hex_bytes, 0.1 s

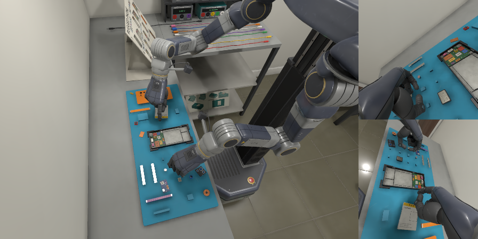R -41 647 523, 6 98 19, -28 20 -94, 0, tips 33 78 94, 29 110 121, 5 40 64, -10 37 59, -22 38 55. L 45 683 270, -2 100 1, 95 2 32, 4, tips 18 -33 106, 18 -61 108, 7 -44 74, -10 -40 66, -22 -39 59. Base. Camera 1518, 4 82 57, 100 -5 0

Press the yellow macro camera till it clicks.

7FE8CE7F37FE8057F2FFF80080080080080080080080080080080080080080080075484980C7FA7FA7E4F43800800800800800800800800800800800800800800800800800800
